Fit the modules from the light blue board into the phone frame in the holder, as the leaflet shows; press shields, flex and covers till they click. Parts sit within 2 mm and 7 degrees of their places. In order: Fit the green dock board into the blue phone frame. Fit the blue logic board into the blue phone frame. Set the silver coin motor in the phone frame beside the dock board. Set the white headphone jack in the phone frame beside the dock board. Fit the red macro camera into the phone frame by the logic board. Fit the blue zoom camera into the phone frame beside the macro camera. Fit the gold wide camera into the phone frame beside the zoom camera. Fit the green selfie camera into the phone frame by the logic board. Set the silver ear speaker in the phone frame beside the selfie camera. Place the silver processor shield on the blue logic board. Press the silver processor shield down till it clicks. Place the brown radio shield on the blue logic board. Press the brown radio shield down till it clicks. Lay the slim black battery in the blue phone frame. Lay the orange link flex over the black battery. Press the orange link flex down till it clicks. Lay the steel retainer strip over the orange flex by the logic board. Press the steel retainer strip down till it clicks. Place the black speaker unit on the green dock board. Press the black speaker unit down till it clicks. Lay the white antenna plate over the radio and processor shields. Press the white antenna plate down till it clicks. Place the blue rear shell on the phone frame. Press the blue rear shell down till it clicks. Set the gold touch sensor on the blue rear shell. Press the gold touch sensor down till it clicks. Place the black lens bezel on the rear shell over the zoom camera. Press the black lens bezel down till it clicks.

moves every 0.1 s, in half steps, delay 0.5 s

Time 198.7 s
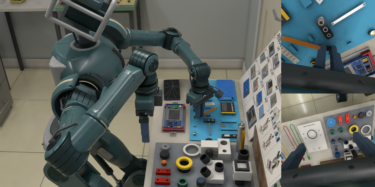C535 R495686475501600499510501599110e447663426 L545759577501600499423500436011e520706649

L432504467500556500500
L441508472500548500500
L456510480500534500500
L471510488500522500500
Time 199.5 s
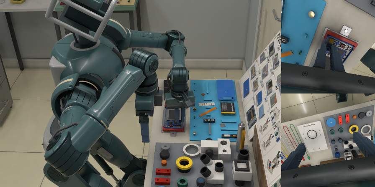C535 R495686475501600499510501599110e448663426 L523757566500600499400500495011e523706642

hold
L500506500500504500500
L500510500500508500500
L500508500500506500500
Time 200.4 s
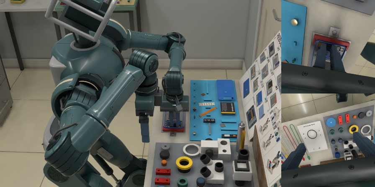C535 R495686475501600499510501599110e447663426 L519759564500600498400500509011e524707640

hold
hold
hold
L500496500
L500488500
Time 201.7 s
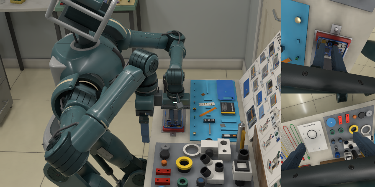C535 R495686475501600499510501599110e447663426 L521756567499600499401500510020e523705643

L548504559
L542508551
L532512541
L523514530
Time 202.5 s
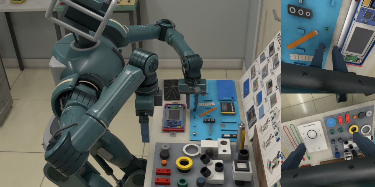C535 R495686475501600499510501599110e447663426 L540757589500600498401500510020e514701661

hold
hold
L500508500
L499516498
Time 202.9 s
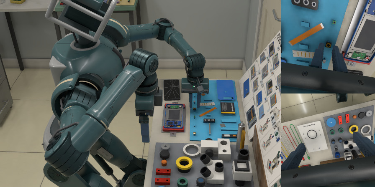C535 R495686475501600499510501599110e447663426 L542758593500600498401500510020e513701663

L499514498
L502506499
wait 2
L500500500499500498497
hold
L500500500500500500497
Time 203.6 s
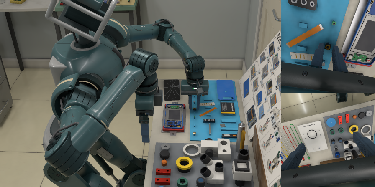C535 R495686475501600499510501599110e447663426 L542761592500600499401500510020e513702663

hold
L500500500500500500497
hold
hold
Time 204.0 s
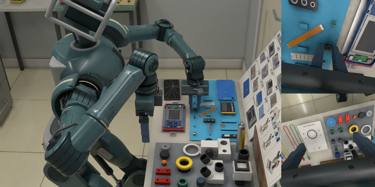C535 R495686475501600499510501599110e448663426 L542761592500600498401501510017e512702663

hold
L500492500
L499484498
L494480490
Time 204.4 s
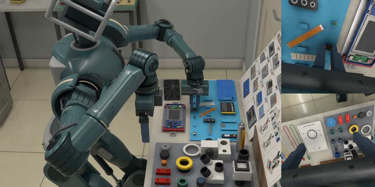C535 R495686475501600499510501599110e447663426 L542761592500600498401501510013e512702663

L485482476
L473486460
L463490445e527500461
L453496430
L446500422
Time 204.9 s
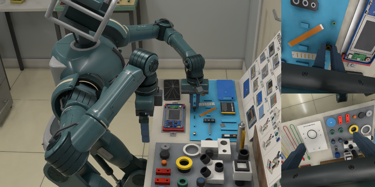C535 R495686475501600499510501599110e447663426 L542759592500600498401501510013e513701663

L450506427
L458508439
L469510455
L480510470
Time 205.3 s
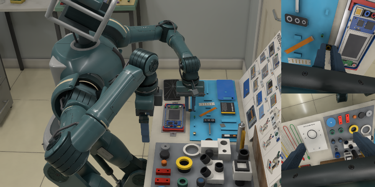C535 R495686476501600499510501599110e447663426 L534756580500600498401501510013e518701655

L491506487
hold
L500500500
hold
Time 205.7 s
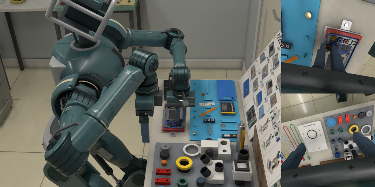C535 R495686475501600499510501599110e447663426 L524757566500600499401500510013e523705642

hold
L500504500
L500508500
L500508500501500502500
L500506500
hold
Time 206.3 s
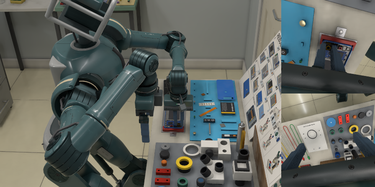C535 R495686475501600499510501599110e447663426 L523758564500600498401500510013e524706641

hold
hold
L500500500500500500505
hold
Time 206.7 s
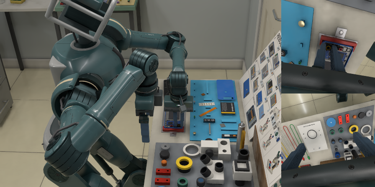C535 R495686475501600499510501599110e447663426 L523760564499600499401499510013e524707640

hold
hold
L500496500
L500488500
L505484503
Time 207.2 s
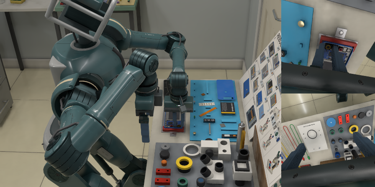C535 R495686475501600499510501599110e447663426 L523760564499600499401499510018e524707640

L516484513
L531488526500500500496
L544492539
L552498545
L556506550
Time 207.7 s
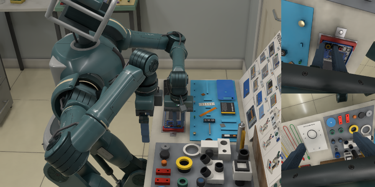C535 R495686475501600499510501599110e447663426 L523758564499600499401499510018e524706641

L548512543
L535514531
L520510517
L508506506
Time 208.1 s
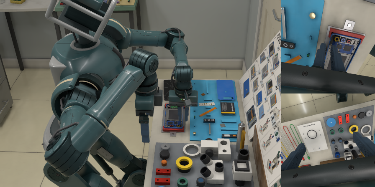C535 R495686475501600499510501599110e447663426 L529756570499600499401499511014e523704645

hold
L500500500
hold
hold
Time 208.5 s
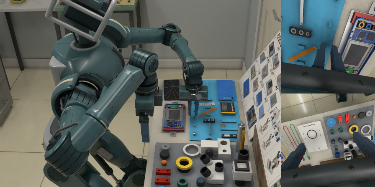C535 R495686476501600499510501599110e447663426 L540758579499600499401499511014e519702653

L500506500
L500512500499500498500
L500512500
L500508500
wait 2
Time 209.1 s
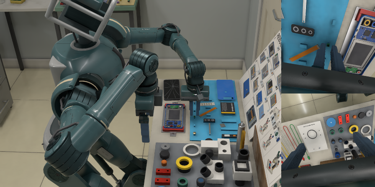C535 R495686475501600499510501599110e447663426 L540759579500600499401500511014e519702653

L499500498500500500497
L499500498500500500496
hold
L500500500500500500497
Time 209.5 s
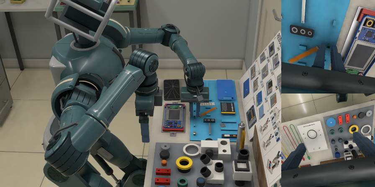C535 R495686475501600499510501599110e447663426 L541761579500600498401500510014e519703653

hold
hold
hold
hold
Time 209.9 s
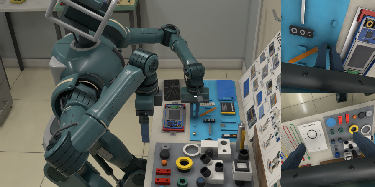C535 R495686475501600499510501599110e447663426 L540761579500600498401500510009e519703653

L500492500500500500508
L497484500
L489480496
L477480488
L459484480
L442490473
L426496466
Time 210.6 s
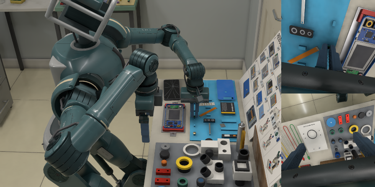C535 R495686475501600499510501599110e447663426 L540760579500600498401500511006e519703653

L416500461
L421504463
L433508471
L452510478
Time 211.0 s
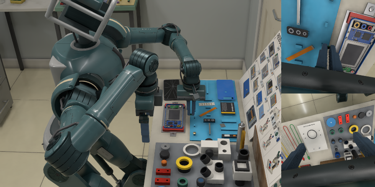C535 R495686475501600499510501599110e447663426 L535756577500600498401501511006e520702652

L469510485
L483506493
L496502498
hold
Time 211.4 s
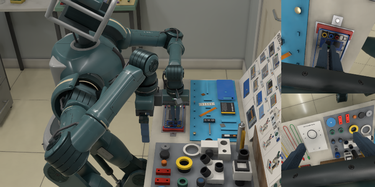C535 R495686475501600499510501599110e447663426 L518756569500600498401501511006e522706645

L500500500
hold
hold
L500506500
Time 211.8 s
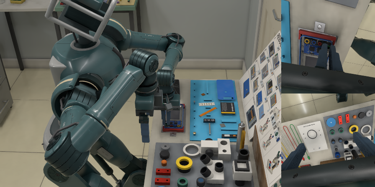C535 R495686475501600499510501599110e447663426 L510758566500600498401500511006e523709641

L500510500
L500508500
L500506500
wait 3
L500500500500500500510
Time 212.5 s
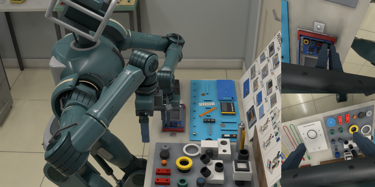C535 R495686475501600499510501599110e447663426 L510759566500600498401500511006e523709641

L500500500500500500506
hold
hold
L500496500
L500488500
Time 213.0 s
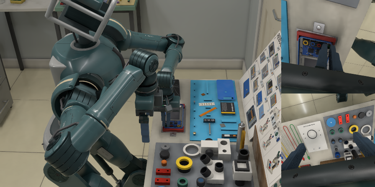C535 R495686475501600499510501599110e447663426 L510760566500600498401500510006e523709641

L504484505
L512484514
L522486526500500500503
L532490541
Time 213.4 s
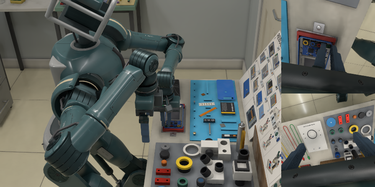C535 R495686475501600499510501599110e447663426 L510760566500600498401500510012e523709641

L544494554
L553496565
L559498571
L561500571
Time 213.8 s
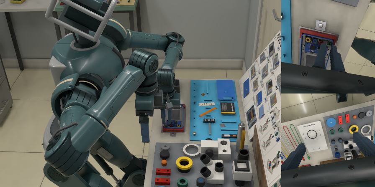C535 R495686475501600499510501599110e447663426 L511757567500600498401500510012e523708643

L560502573
L560504573
L556506568e472480535
L548510559
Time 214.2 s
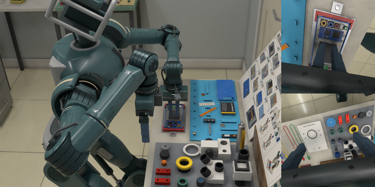C535 R495686475501600499510501599110e447663426 L521755578500600498401500511015e518704655

L536512545
L526514530
L516512518
hold
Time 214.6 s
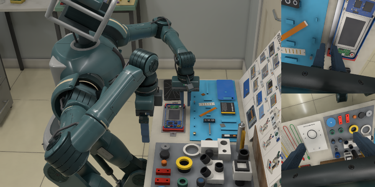C535 R495686475501600499510501599110e447663426 L534756594500600498401500511015e509699667

hold
L500500500
hold
hold
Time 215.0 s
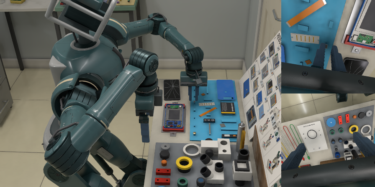C535 R495686476501600499510501599110e447663426 L543758605500600498401501511015e505697671

L500506500
L499514498
L499512498
L500506500
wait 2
